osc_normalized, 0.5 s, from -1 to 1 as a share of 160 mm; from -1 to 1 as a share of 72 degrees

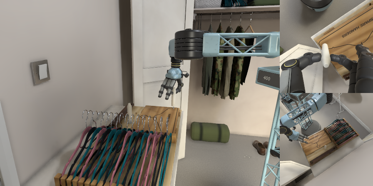R 418 -523 140, 4 2 -100, 90 44 5, 21, tips 0 -25 157, 30 99 175, 0 19 160, -30 99 175. Base. Camera 948 653 541, -23 -93 -30, -97 25 -1

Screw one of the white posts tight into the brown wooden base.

[-0.018, 0.006, -0.029, -0.004, -0.010, 0.000, 0.92, 0.000, 0.000, 0.000, 0.000, 0.000, 0.000, 0.000, 0.000, 0.000, 0.000, 0.000, 0.000, 0.000, 0.000, 0.000]
